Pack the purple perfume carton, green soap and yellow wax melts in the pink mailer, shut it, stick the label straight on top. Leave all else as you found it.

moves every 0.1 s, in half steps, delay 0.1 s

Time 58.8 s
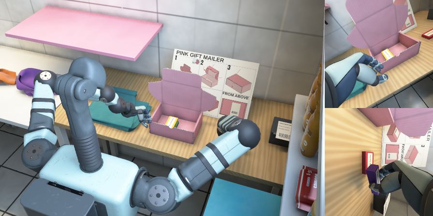C542 R573761494554584500492505600020t513521604i517554606m503554606r490552601e555673414 L478747510539591483468496405019t513476604i517445605m503445605r489445602e387679494

R413470547501462502500
R415470545501464502500e481492523
R414472543501464502500e481494523
R414474543501462502500e480494525
R416474542501464502500t501522493m501492497e479496528
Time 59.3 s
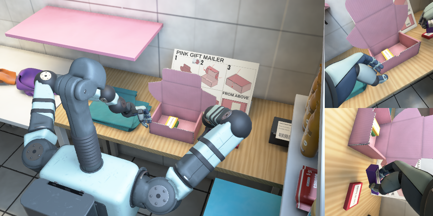C542 R550754507550584519458504591020t513521604i517554606m503554606r490552601e549668420 L478747510539591483468496405019t513476604i517445605m503445605r489445602e387679494

R417476540501464502500
R415476540503464501500
R417478541503464501500
R417482541503464503500
R419486541503464503500
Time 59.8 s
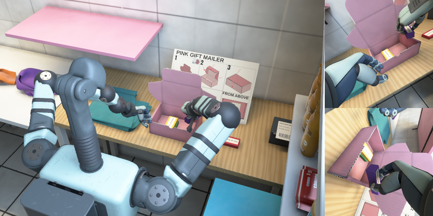C542 R526748520539585536429503571020t513521604i517554606m503554606r490552601e542667428 L478747510539591483468496405019t513476604i517445605m503445605r489445602e387679494

R422490542503462503500
R426500540503462503500
R435522537503464503500t501523492m500491496
R452538530503468501500t501526491i500482494r500499500
R474528517503480501500t501529489i500481493m501490495
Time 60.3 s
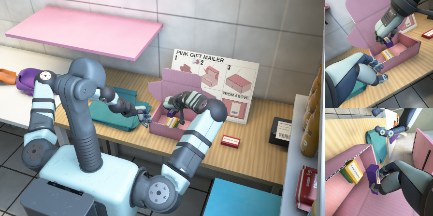C542 R506750532522584549409499542020t513521604i517554606m503554606r490552601e535672439 L478747510539591483468496405019t513476604i517445605m503445605r489445602e387679494

Rt501527490i500482493
R500498496t501524492i499484494m501491496
Rt501522493i499486495m500492497
hold
hold
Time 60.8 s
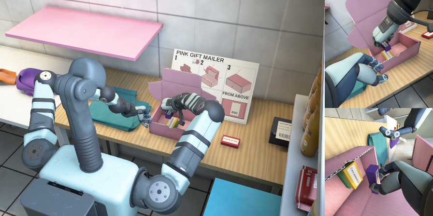C542 R504752534519584551407499537020t512521605i518553606m504554605r490552602e534676442 L478747510539591483468496405019t513476604i517445605m503445605r489445602e387679494

R500500500 L500500500
R503500501 L502500499
R502500499
hold
hold
hold
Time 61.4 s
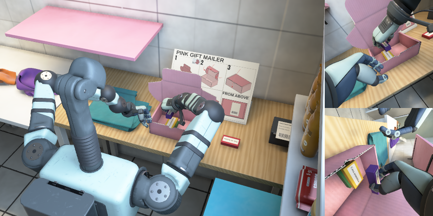C542 R504752534519584551407499537021t512521605i518553606m504554606r490552602e533677442 L478747510539591483468496405019t513476604i517445605m503445605r489445602e388679494

R499520492504498500500e512522502
R502544488510498503500
R503554490t502522493m500492496
R500550496
R497536499502500499500
